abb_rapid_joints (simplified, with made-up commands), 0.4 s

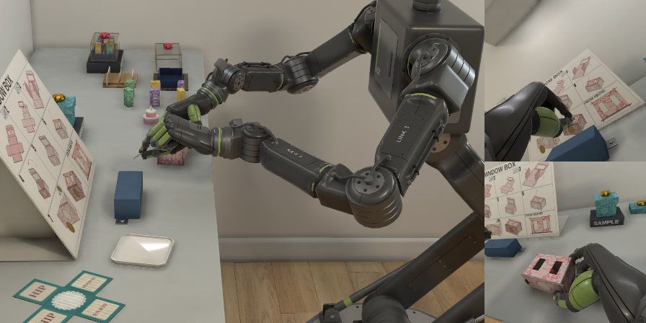R joints 41 33 -49 100 42 -43 72, 561 -28 846, 9 76 -65, 100 -8 4, 32, tips 15 20 124, 16 89 125, 6 45 63, -10 43 56, -22 42 51. L joints 43 45 -58 107 -29 -50 86, 628 196 919, 82 -2 -58, -58 1 -82, 0, tips 13 -43 124, 18 -51 124, 6 -45 63, -10 -43 56, -22 -42 51. Torso joints 342. Base. Camera 570 1713 1576, -8 -91 -41, -100 8 4
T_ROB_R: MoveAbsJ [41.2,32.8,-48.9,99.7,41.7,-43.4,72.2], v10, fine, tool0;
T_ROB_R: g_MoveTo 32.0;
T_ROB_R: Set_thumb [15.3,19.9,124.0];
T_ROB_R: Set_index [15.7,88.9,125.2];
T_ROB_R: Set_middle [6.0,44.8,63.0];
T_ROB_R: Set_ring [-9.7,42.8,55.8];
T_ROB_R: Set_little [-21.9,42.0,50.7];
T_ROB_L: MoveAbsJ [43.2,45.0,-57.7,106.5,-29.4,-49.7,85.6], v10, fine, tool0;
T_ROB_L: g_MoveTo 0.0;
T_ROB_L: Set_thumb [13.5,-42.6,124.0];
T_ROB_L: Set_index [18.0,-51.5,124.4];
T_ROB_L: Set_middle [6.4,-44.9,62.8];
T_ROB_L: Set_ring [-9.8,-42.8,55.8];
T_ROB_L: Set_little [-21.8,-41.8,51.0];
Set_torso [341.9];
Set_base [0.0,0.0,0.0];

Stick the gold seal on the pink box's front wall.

T_ROB_R: MoveAbsJ [48.3,30.4,-49.2,96.7,50.3,-57.0,78.7], v80, fine, tool0;
T_ROB_R: g_MoveTo 17.0;
T_ROB_R: Set_thumb [15.6,29.6,122.3];
T_ROB_R: Set_index [15.7,78.7,125.6];
T_ROB_R: Set_middle [6.0,44.3,63.3];
T_ROB_R: Set_ring [-9.8,43.0,55.7];
T_ROB_R: Set_little [-21.4,41.6,51.2];
T_ROB_L: MoveAbsJ [42.8,44.8,-57.4,109.5,-28.2,-48.6,86.2], v80, fine, tool0;
T_ROB_L: Set_thumb [19.6,-54.0,119.5];
T_ROB_L: Set_index [17.9,-45.0,122.0];
T_ROB_L: Set_middle [6.4,-44.9,62.7];
T_ROB_L: Set_ring [-10.0,-42.3,56.1];
T_ROB_L: Set_little [-21.1,-41.0,51.7];
Set_base [0.1,0.0,0.0];
